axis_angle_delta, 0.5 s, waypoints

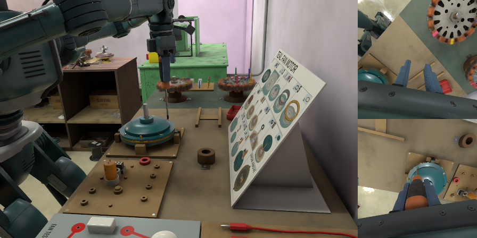R 442 105 192, 0 0 -100, 43 -90 0, 29. L 407 349 196, 0 0 -100, 82 58 0, 30. Base. Camera 616 -747 386, -15 92 -36, 99 14 -5

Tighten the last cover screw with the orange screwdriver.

right position: 0.0 0.1 0.0; rotation: 0.01 0.01 1.00 64.3; gripper: 0.0
left position: 0.0 0.0 0.0; rotation: 0.68 -0.13 0.72 0.2
base: 0.0 0.0 0.0
